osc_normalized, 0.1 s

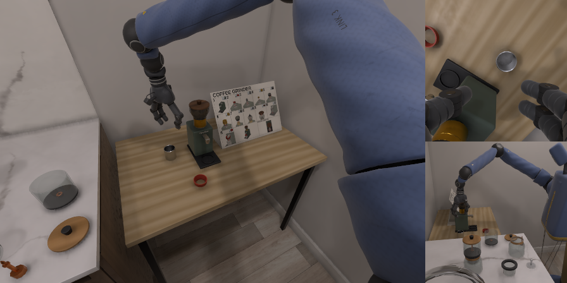R 858 -55 215, 7 -10 -99, 78 62 -1, 65, tips 0 -45 177, 15 43 178, -15 43 178. Base. Head -17 37. Camera 140 -29 634, 76 -24 -61, -30 -96 0

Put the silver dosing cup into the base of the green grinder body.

[0.019, 0.038, -0.150, -0.022, -0.014, 0.039, 0.14, 0.000, 0.000, 0.000, 0.000, 0.000, 0.000, 0.000, 0.000, 0.000, 0.000, 0.000, 0.000, 0.000, 0.000]
